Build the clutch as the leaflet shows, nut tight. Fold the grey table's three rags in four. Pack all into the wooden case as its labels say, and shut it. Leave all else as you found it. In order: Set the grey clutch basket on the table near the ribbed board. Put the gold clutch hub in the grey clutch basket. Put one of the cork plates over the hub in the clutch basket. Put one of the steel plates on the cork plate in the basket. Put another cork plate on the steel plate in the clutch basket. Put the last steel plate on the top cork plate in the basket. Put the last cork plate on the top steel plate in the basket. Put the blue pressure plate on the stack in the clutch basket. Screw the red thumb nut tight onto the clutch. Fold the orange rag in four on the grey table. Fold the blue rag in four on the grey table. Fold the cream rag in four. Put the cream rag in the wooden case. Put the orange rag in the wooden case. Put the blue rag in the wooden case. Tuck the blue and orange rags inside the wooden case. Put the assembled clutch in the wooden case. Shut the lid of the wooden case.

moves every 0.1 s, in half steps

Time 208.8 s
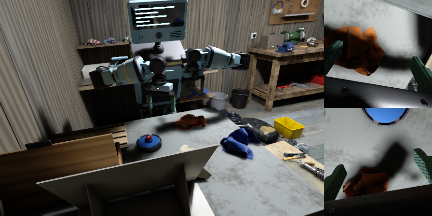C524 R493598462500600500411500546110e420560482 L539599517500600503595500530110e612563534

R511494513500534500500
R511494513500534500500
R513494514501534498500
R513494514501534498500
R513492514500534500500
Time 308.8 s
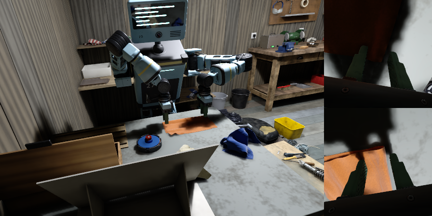C524 R496634496500600499479501598038e445521499 L555633509500600500479500598034e621567546

R496524503e522502505 L497524505
Re513500505 L498514504
R500504500
hold
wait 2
R500502500 L500502500
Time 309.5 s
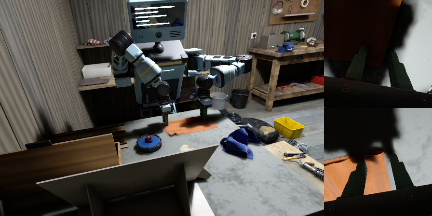C524 R496638496500600499479501598038e448522500 L555637510500600500479500598034e621568546

R500504500 L500504500
R500504500 L500506500
R500506500 L500506500
L500506500
R498504499502500501493 L500506500502500501494
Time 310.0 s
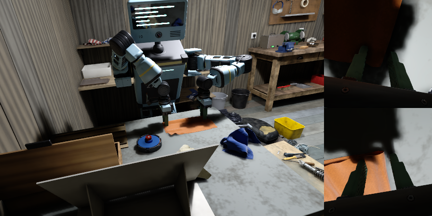C524 R496638496500600499479501598038e449522500 L555637509500600499478501598034e621569546

hold
hold
L499506502
R499504502500500500493 L499506502502500501494
hold
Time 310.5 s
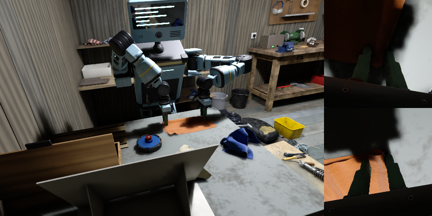C524 R496638496500600499479501598025e449522500 L555637509500600499478501598023e621569546

hold
R499506502
R499506502503500499493 L499506502502500501494
R499504502
hold
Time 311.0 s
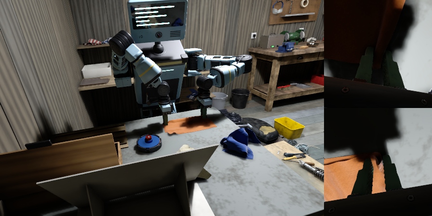C524 R496638496501600499478501598018e448522500 L555637509500600500478500598017e621569546

hold
R499506502502500501494 L501506503500500500494
hold
R499504502502500501495 L501506503502500501496
hold
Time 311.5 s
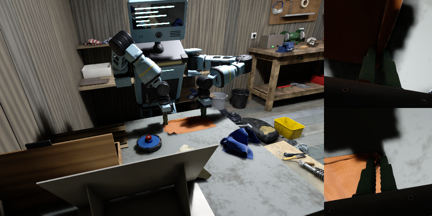C524 R496638496500600499478501598008e448522500 L554637509500600499478501598010e621569546

L500506500502500501495
L500506500502500501495
hold
hold
hold
hold
hold
hold
hold
L502504501
hold
L500506500
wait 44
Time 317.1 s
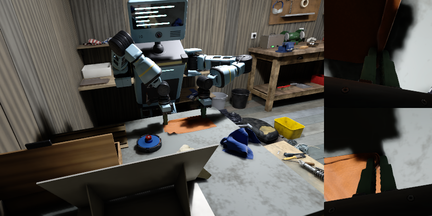C524 R496638496500600500479501598008e448522500 L554637510499600500479500598008e621569546

R501488494 L504492493
R502472488 L505476487501500498500
R501464485499500502495 L506466485
R500464487 L503462486
R503464486 L504464484
